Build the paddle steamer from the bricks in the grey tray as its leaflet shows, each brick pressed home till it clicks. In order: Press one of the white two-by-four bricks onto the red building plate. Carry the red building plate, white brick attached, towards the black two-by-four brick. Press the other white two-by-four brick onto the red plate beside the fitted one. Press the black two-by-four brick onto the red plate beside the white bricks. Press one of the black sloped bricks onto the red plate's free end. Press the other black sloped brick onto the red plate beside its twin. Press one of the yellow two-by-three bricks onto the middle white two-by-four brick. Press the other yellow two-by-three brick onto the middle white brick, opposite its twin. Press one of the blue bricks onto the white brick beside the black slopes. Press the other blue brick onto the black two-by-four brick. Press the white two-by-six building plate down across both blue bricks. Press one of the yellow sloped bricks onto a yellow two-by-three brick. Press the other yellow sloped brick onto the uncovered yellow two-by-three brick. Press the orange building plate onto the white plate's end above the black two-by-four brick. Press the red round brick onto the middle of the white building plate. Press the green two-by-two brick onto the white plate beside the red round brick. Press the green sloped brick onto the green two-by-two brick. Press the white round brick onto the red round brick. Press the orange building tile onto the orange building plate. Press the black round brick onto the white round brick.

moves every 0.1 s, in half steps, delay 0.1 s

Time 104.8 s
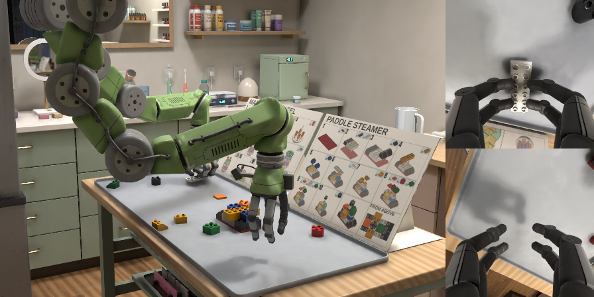C513 R525616542500600500542500591042t518471646i518529646m482529647r482471646e451569526 L480629706500600500431500572017t519517630i518484631m482483631r482518631e427558650

L519460434500532500500t500494496i500512494m500513493r500485492
L525456413500542500500t500493496i500513493m500514493r500484492
L531464392500552500500
L535476381500560500500
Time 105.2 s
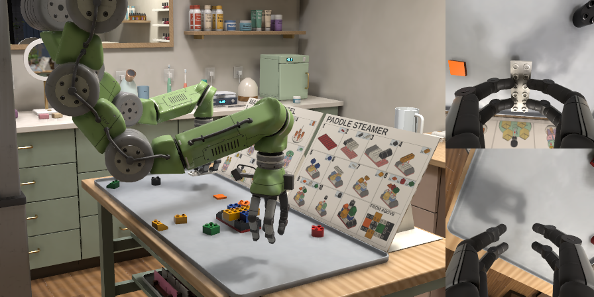C513 R525616542500600499542501591042t518471646i518529646m482529647r482471646e451569526 L485620689501600501454500589017t519517630i518484631m482483631r482518631e426563639

L537482375499562502500
L537484375499562502500
L537484375498562499500
L534486376498562499500
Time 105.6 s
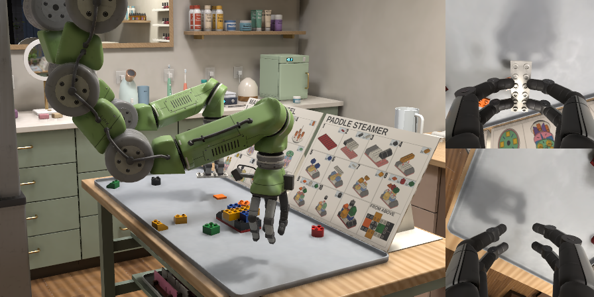C513 R525616542500600499542501591042t518471646i518529646m482529647r482471646e451569526 L492617666500600501493499600017t519517630i518484631m482483631r482518631e425566630

L534488376497562501500
L536488379497562501500
L536490379498562499500
L536494377498560499500
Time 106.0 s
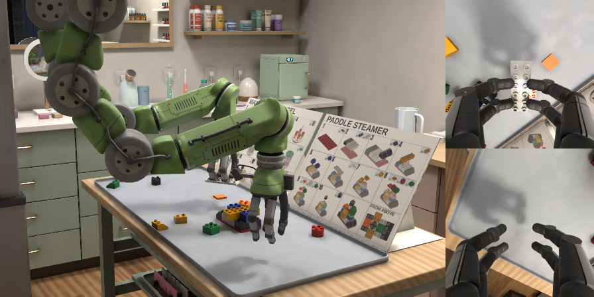C513 R525616542500600499542501591042t518471646i518529646m482529647r482471646e451569526 L501615637500600501543500590017t519517630i518484631m482483631r482518631e427566619

L536500377498560499500
L535504381498560499500
L529512396498552499500
L524514415498542499500
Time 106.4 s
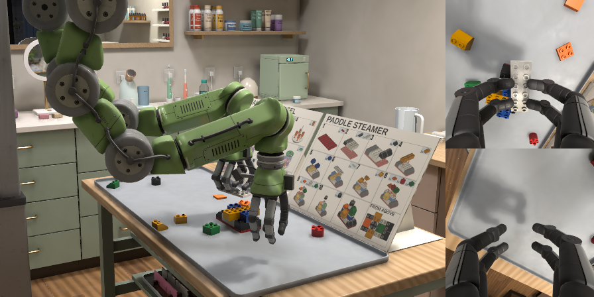C513 R525616542500600499542501591042t518471646i518529646m482529647r482471646e451569526 L509616612500600500577500564017t519517630i518484631m482483631r482518631e433564610

L514512441498530499500
L509508465499520497500
L504504484
hold
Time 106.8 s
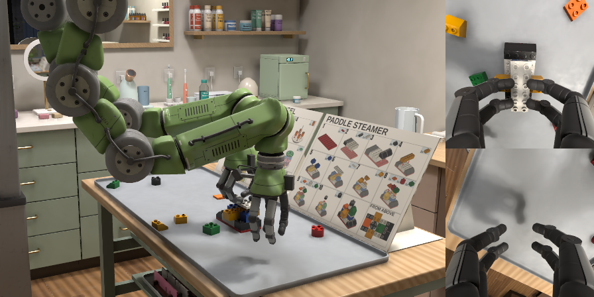C513 R525616542500600500542500591042t518471646i518529646m482529647r482471646e451569526 L512618603500600500586500551017t519517630i518484631m482483631r482518631e435563607

hold
Li500513494r500484491
hold
hold
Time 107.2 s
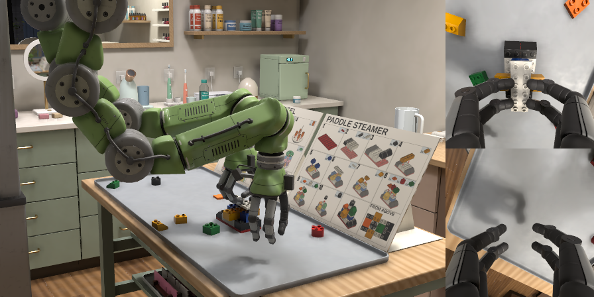C513 R525616542500600500542500591042t518471646i518529646m482529647r482471646e451569526 L512618603500600500586500551017t519517630i518485631m482483631r482518631e435563607

L497500503
R497498503 L496500505
hold
hold
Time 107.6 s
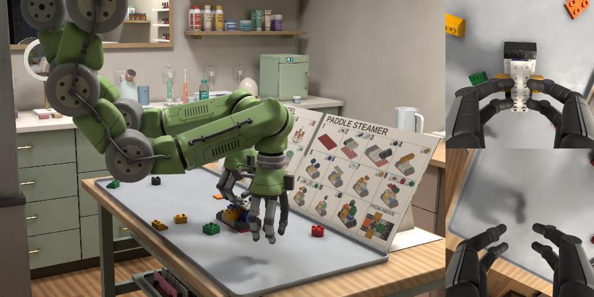C513 R525616542500600500542500591042t518471646i518529646m482529647r482471646e451569526 L512618603500600500586500551017t519517630i518485631m482483631r482518631e435563607

hold
L497502497499502502500
L497504492497502503500
L498508495
L498512499
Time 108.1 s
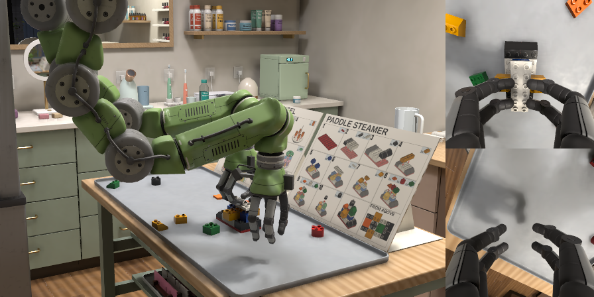C513 R525616542500600500542500591042t518471646i518529646m482529647r482471646e451569526 L511619602499600499586502550017t519517630i518485631m482483631r482518631e435563607

L497510501
L497506501
L497502501
hold
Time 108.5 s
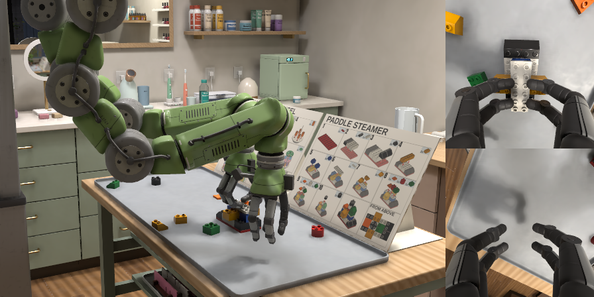C513 R525616542500600500542500591042t518471646i518529646m482529647r482471646e451569526 L511621602499600498586502550017t519517630i518485631m482483631r482518631e435563607

hold
L497506501
L497512501
L497518501
L497526501t500494497r500484490
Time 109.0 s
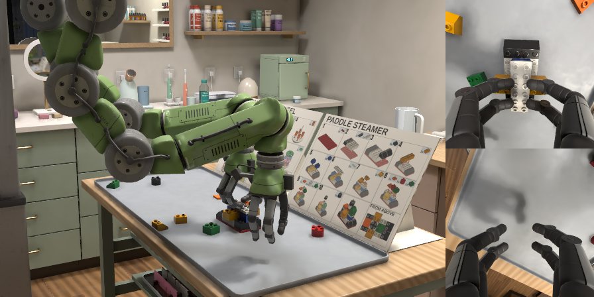C513 R524615542500600500542500591042t518471646i518529646m482529647r482471646e451569526 L511621602499600498586501550017t519517630i518484631m482483631r482518631e435563607

L497534501t500494497i500514493r500485493
L496540500
L496540500
L496542500
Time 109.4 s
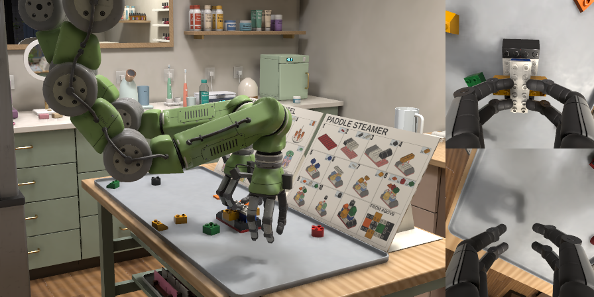C513 R524615542500600500542500591042t518471646i518529646m482529647r482471646e451569526 L512623602500600498586501550017t518517629i518483629m482482630r482518629e435563607

hold
L496538500
L496522500
L496508500
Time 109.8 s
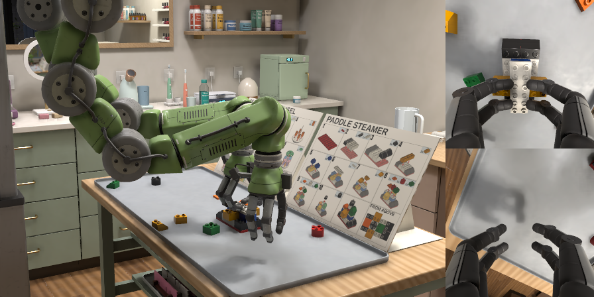C513 R524615542500600500542500591042t518471646i518529646m482529647r482471646e451569526 L512623602501600498586500550017t518517629i518483629m482482630r482518629e435563607

L496506500
hold
hold
hold
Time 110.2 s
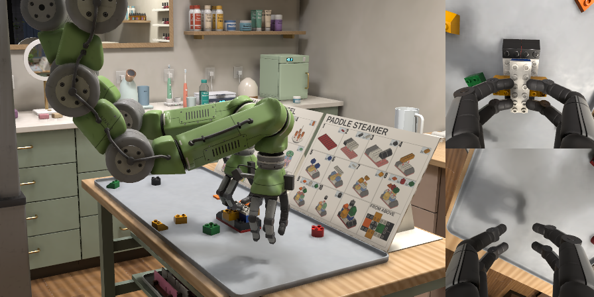C513 R525616542500600499542500591042t518471646i518529646m482529647r482471646e451569526 L512622602499600498586502550017t518517630i518484630m482483631r482518630e435563607

L498506499t500495497i500511495m500511495r500489495
R500498500 Lt500498499i500504499m500504499r500496499
L497504501t500501500i500499500m500499500r500501500
R497498501500498500500 L496502500
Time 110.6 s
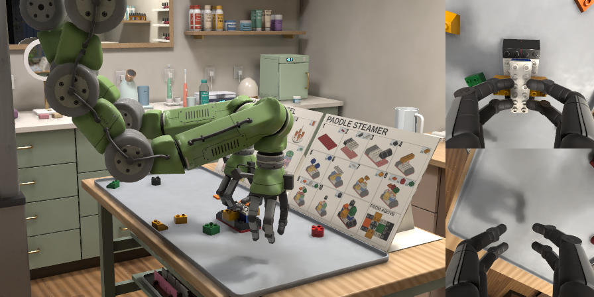C513 R525615542500600499542500591042t518471646i518529646m482529647r482471646e451569526 L512622602499600498586502550017t518517630i518484630m482483631r482518630e435563607

R486500510500494500500 L496492500t500503500i500497500m500497500r500502500
R472500523500488500500 L495482502t500503500i500497500m500497500r500503500
R453496540500480500500 L492476516500502500500t500506500i500493500m500494500r500506500
R437494553500472500500 L483478534500504500500i500494500r500504500
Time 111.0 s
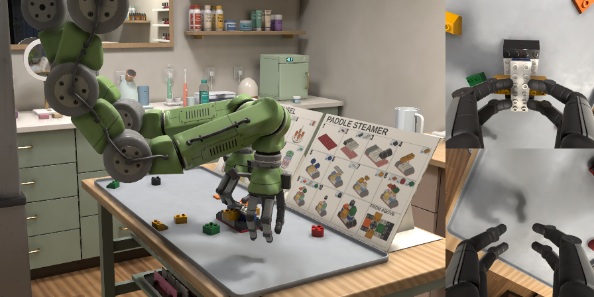C513 R521615545500600499536501593042t518471646i518529646m482529647r482471646e447569526 L511620603499600498586502550023t518520630i518481630m482480631r482521630e435563608

R422496564500466500500 L473478560500508500500
R416496573500462500500 L464476583501508498500t500501501
R413498576502460501500 L460480600500510500500i500499500r500501500
R413502576502460501500 L456486610500512500500
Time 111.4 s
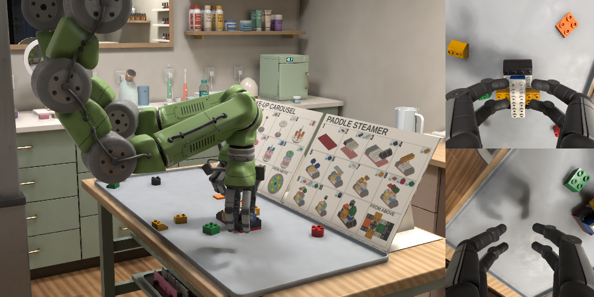C513 R505615559501600499511501599042t518471646i518529646m482529647r482471646e438569523 L506615617500600498589501546032t518524630i518476630m482476631r482524630e429565613

R414504574502460501500 L455490613502512501500
R416506575501458503500 L453492613502512501500
R414510574501460503500 L452496614502512501500
R413512576502460501500 L454498615502512501500
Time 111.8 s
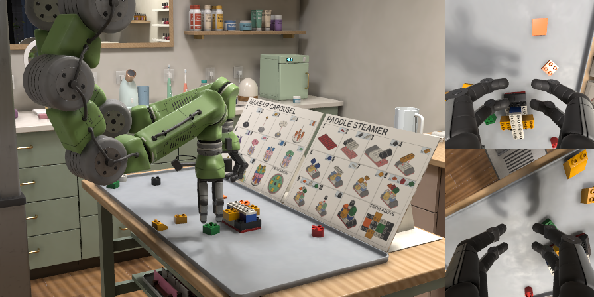C513 R487616575500600499481501598042t518471646i518529646m482529647r482471646e436569520 L496613641500600498593501537033t518524631i518476631m482476631r482525630e423565621

R413514576502460501500 L455500613503512499500
R416516573501460503500 L455502613503512499500
R426516564501466503500 L453504613502512501500
R441512554502472501500 L453506611502512501500
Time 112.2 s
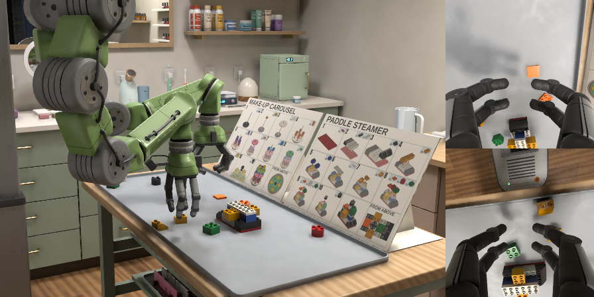C513 R469619591501600499454501589042t518471646i518529646m482529647r482471646e438571523 L486614665500600499596500529033t518524631i518476631m482476631r482525630e421564629

R458508537502480501500 L459506596503510499500
R472508523501486503500 L468504578503508499500
R486516510 L477504553502506501500
R496526500 L485500533
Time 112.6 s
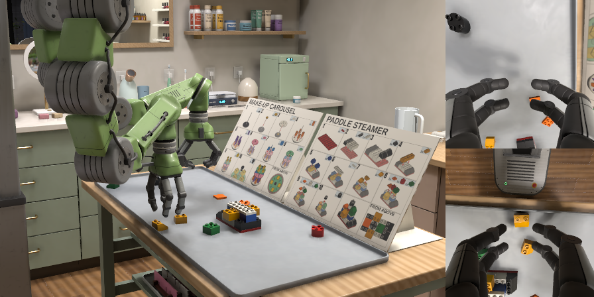C513 R461621598500600499442501582042t518471646i518529646m482529647r482471646e439571526 L479615685500600499598500522033t518524631i518476631m482476631r482525630e421562636

R501528498 L492500514
R501528498
R499522497
R499514497
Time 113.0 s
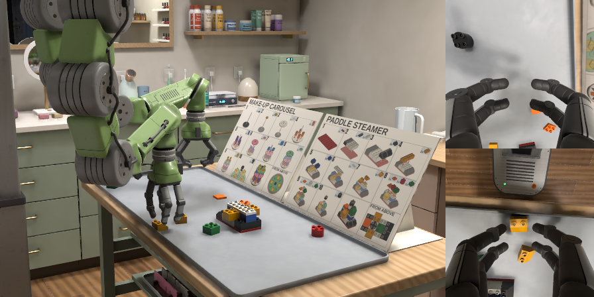C513 R461627598500600499443501582042t518471646i518529646m482529647r482471646e439573525 L477616688500600499598500521033t518524631i518476631m482476631r482525630e421562637

hold
hold
R501500498
hold
hold
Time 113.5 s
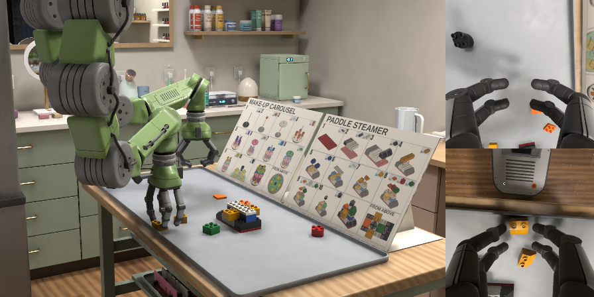C513 R461629598500600499443500582042t518471646i518529646m482529647r482471646e439573525 L478616688500600499598500521033t518524631i518476631m482476631r482525630e421562637

hold
L500498496
R500500496
hold
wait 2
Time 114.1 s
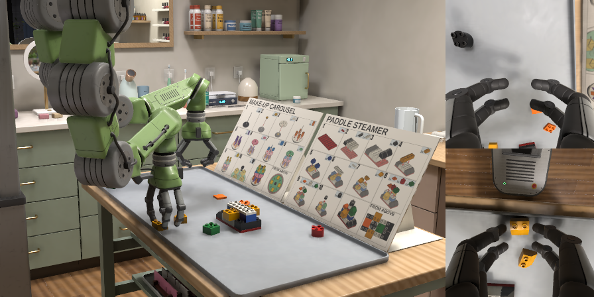C513 R461629598500600499443500582042t518471646i518529646m482529647r482471646e439573525 L478616688500600499598500521033t518524631i518476631m482476631r482525630e421562637

R500500500t500505500i500495500m500494500r500505500
Rt500510500i500490500m500489500r500511500
R500500500t500511500i500489500m500488500r500512500
Rt500502500i500496500m500495499r500504499
Rt500513494i500480492m500481491r500519492
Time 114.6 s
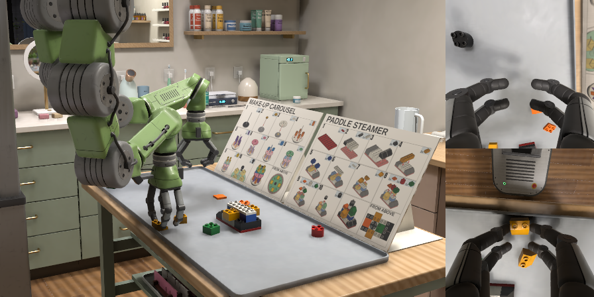C513 R461629598500600499443500582028t518478647i518523647m482519647r482481646e439573525 L478616688500600499598500521033t518524631i518476631m482476631r482525630e421562637

Rt500527487i500463480m500466480r500534481
Rt500534481i500454470m500460472r500540473 L501498498
Rm500472481r500529480
R499500497t500535481i500453470m500471480r500530480 L499498497
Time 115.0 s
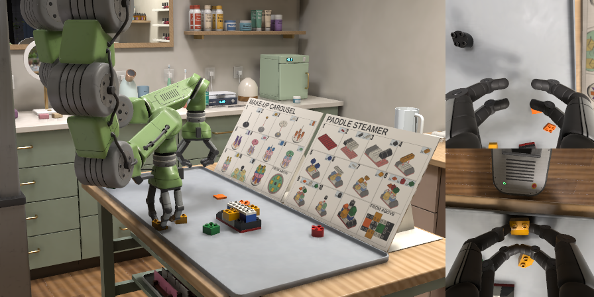C513 R462629598500600499443500582024t518480645i518521645m482504639r482495640e439573525 L478616688500600499598500521033t518524631i518476631m482476631r482525630e421562637

hold
R499494497
R503484499
R515468501
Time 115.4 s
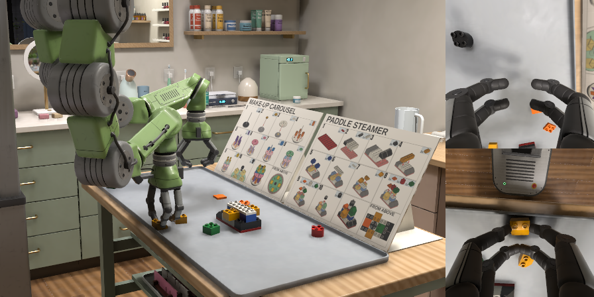C513 R462628598500600499443500582024t518481645i518521645m482504640r482495641e439573525 L478616688500600499598500521033t518524631i518476631m482476631r482525630e421562637

R533456504
R557450509500502500500
R579452513500504500500
R597454516501504498500
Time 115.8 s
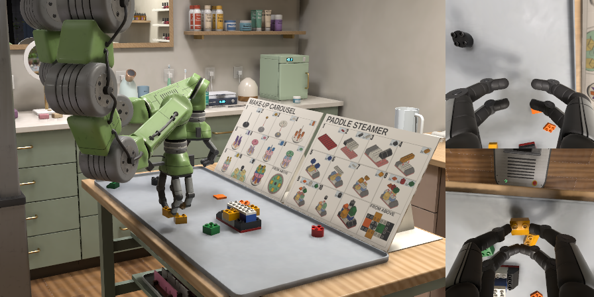C513 R473618600500600500444500583024t518481645i518521645m482504640r482495641e442570532 L478616688500600499598500521033t518524631i518476631m482476631r482525630e421562637

R607458517501504498500
R611464519500504500500
R613472518498506499500
R611484517499506497500
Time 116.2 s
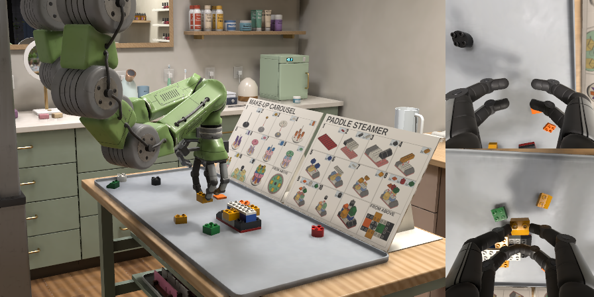C513 R497611605499600499447500585024t518481645i518521645m482504640r482495641e453565544 L478616688500600499598500521033t518524631i518476631m482476631r482525630e421562637

R609498516501504498500
R595512515501504498500
R577520512
R553520507
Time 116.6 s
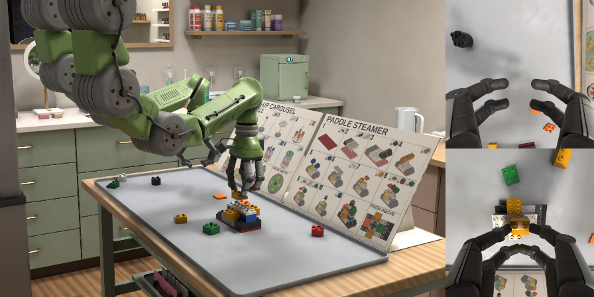C513 R518612608499600499449500586024t518481645i518521645m482504640r482495641e466561553 L478616688500600499598500521033t518524631i518476631m482476631r482525630e420562637

R533514504501502496500
R513506501
hold
R498500499
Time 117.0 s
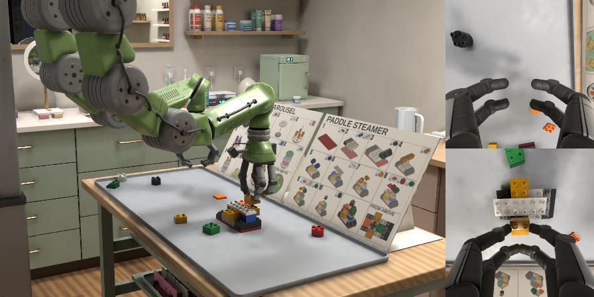C513 R522614609500600499450501587024t518481645i518521645m482504640r482495641e468561554 L478616688500600499598500521033t518524631i518476631m482476631r482525630e420562637

R498500499
hold
R498504499
R496508499
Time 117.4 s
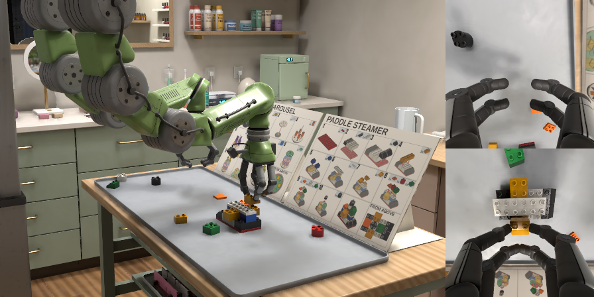C513 R522615609501600499450501586024t518481645i518521645m482504640r482495641e468561554 L478616688500600499598500521033t518524631i518476631m482476631r482525630e421562637

R496508499
R499508497
R499508497
R497506497
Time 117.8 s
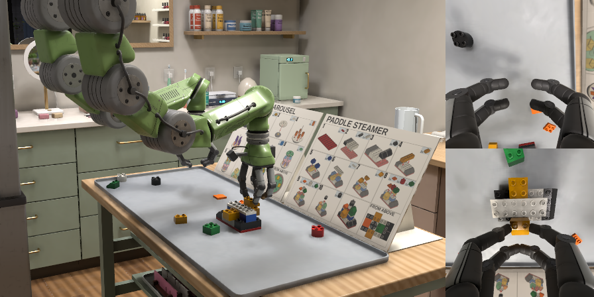C513 R522617609501600499450501586024t518481645i518521645m482504640r482495641e468561554 L478616688500600499598500521033t518524631i518476631m482476631r482525630e420562637

hold
hold
R496502494
hold
hold
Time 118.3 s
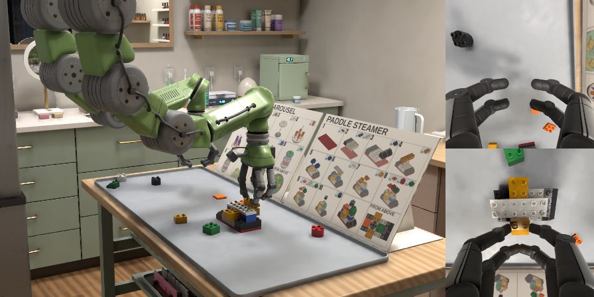C513 R522617609501600499450501586024t518481645i518521645m482504640r482495641e468562554 L478616688500600499598500521033t518524631i518476631m482476631r482525630e421562637

R497502497
R499506497
R499508497
R497512497
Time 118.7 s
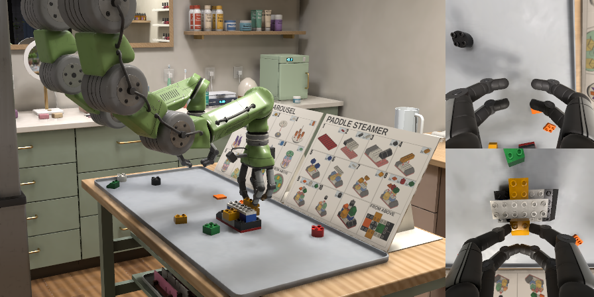C513 R522617609501600500450501586024t518481645i518521645m482504640r482495641e468562554 L478616688500600499598500521033t518524631i518476631m482476631r482525630e420562637

R497518497
R497520497
R497518497
R498518495
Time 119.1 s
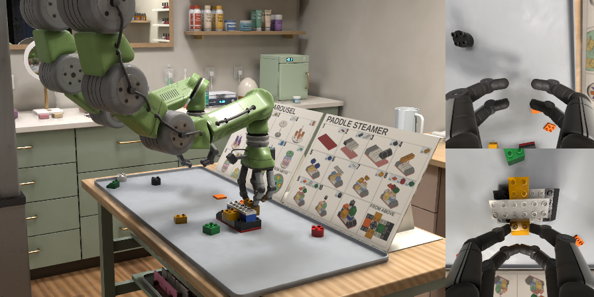C513 R522618609501600500450501586024t518481645i518521645m482504640r482495641e468562554 L478616688500600499598500521033t518524631i518476631m482476631r482525630e421562637

hold
R497512497
R497508497
R497506497
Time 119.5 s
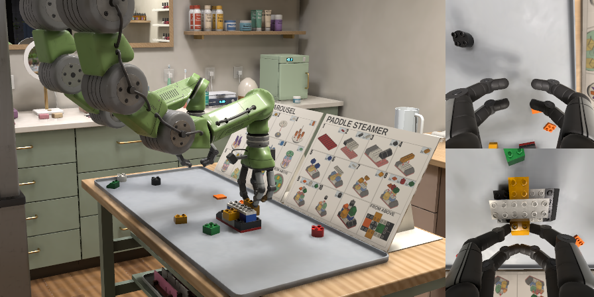C513 R522618609500600499450501586024t518481645i518521645m482504640r482495641e468561554 L478616688500600499598500521033t518524631i518476631m482476631r482525630e421562637

hold
hold
Rt500527487i500462480m500477486r500524485 L485496490
R497504497t500510497i500485496m500491496r500509496 L470496482
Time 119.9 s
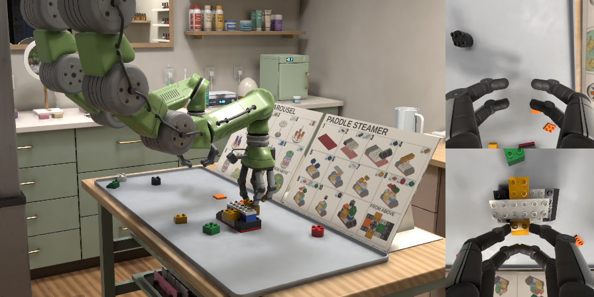C513 R522618609500600499450501586024t518481645i518521645m482504640r482495641e468562554 L477616687500600499598500521033t518524631i518476631m482476631r482525630e420563636

Rt500499500i500500501m500500501r500500501 L467498481500498500500
R497502497t500499500i500501500m500501500r500499500 L472500483500498500500
R497496497t500499499i500501499m500501499r500499499 L482500491
R499486497t500498500i500501500m500501499r500499499
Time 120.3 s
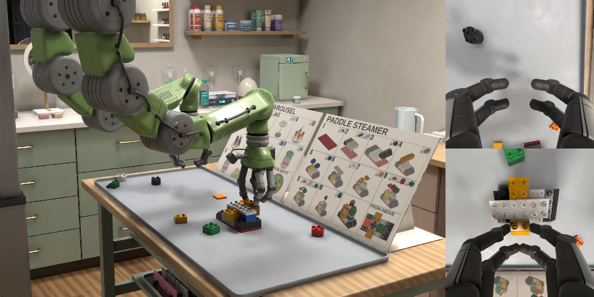C513 R522618609500600499450501586029t518478646i518524646m482506641r482493642e468562554 L471616684500600500597500522033t518524631i518476631m482476631r482525630e415565633

R499472497t500495500i500505500m500508501r500492501
R496464499502498501500t500492501i500508501m500516504r500484504
R481466499502486501500t500494501i500506501m500518505r500483504
R463474501500474500500t500498501i500502500m500514504r500487503e482490495 Le504502501
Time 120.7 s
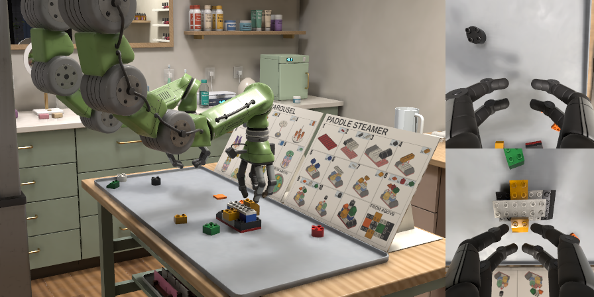C513 R521613609500600500448500586041t518472646i518529646m482517643r482482644e467561553 L471616684500600499597500522033t518524631i518476631m482476631r482525630e415565633

R437474504498456499500i500499500m500508502r500492501
R412476505500438500500m500505501r500496501
R395490507499424502500
R383508509499416502500r500499501
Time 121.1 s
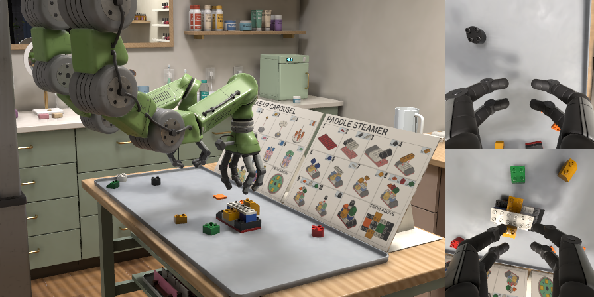C513 R509608610501600500425501566042t518471647i518530646m482527646r482472646e460560551 L471616684500600499597500522033t518524631i518476631m482476631r482525630e415565633

R377530509500412500500
R379546509500414500500t500499500r500499500
R396548508499426502500
R416542507499440502500
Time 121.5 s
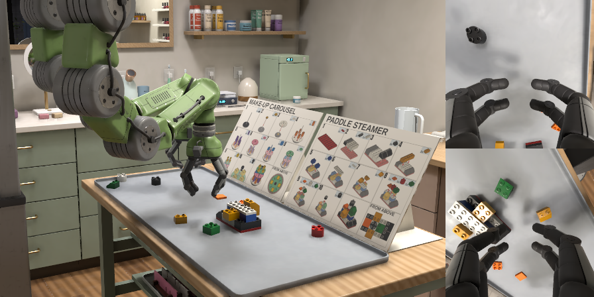C513 R481615612501600500400501503042t518471647i518529646m482529646r482471647e447565543 L471616684500600499597500522033t518524631i518476631m482476631r482525630e415565633

R441530503501456503500
R461520500502472501500
R481522499502486501500
R493528497
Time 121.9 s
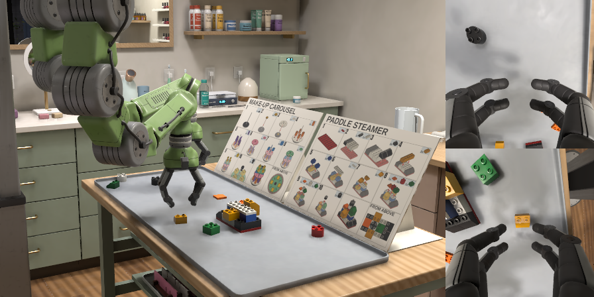C513 R470621613501600500403501474043t518470647i518529646m482529646r482471646e444566540 L471616684500600499597500522033t518524631i518476631m482476631r482525630e415565633

R501528498
R501528498
R501520498
R499514497
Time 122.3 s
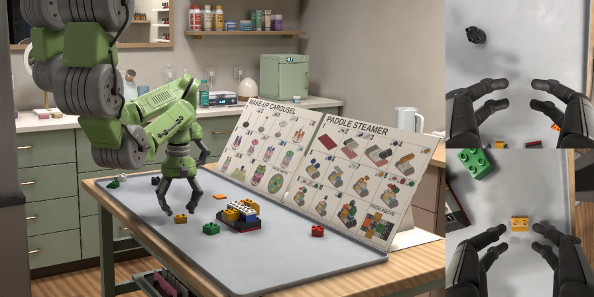C513 R469627613500600500404500473043t518470647i518529646m482529646r482471646e444568540 L471616684500600499597500522033t518524631i518476631m482476631r482525630e415565633

hold
hold
hold
R499502497t500506500i500495500m500495500r500505500
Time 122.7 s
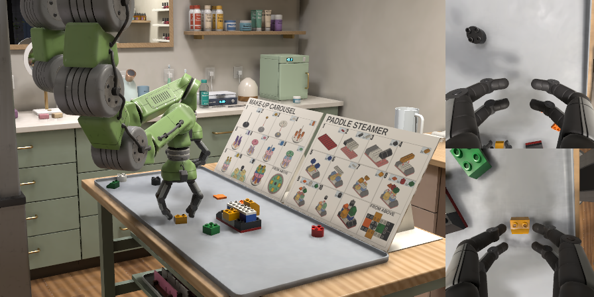C513 R469628613500600500404500473043t518470647i518529646m482529646r482471646e444568540 L471616684500600499597500522033t518524631i518476631m482476631r482525630e415565633

R497504497t500511500i500489500m500489500r500511500
Rt500512500i500488500m500489500r500512500
Rt500504499i500494499m500494499r500506499
R499500497t500516493i500476490m500478491r500522491
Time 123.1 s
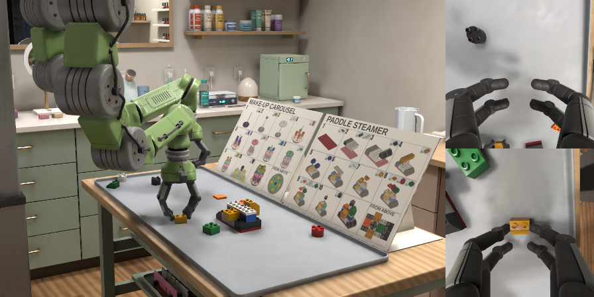C513 R469629613500600500404500473028t518478647i518523647m482519646r482481646e444568540 L471616684500600499597500522033t518524631i518476631m482476631r482525630e415565633

Rt500529485i500460477m500464479r500536479
Rt500534480i500454469m500461473r500539473
Ri500454470m500472480r500528480
Rt500536480i500452469m500471480r500530480
